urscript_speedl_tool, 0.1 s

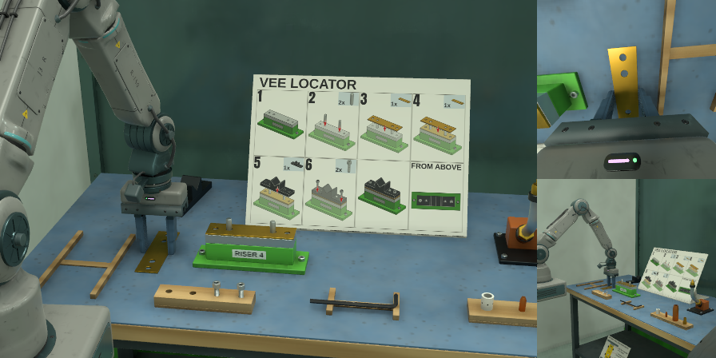R -210 703 1326, 0 100 0, -99 0 15, 41. Base. Camera 716, 0 40 92, 100 1 0

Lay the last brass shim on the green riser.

speedl(in_tool([0.000, 0.000, -0.035, 0.00, 0.00, 0.00]), a=5)
rq_move(182)
set_base([0.000, 0.000, 0.00])
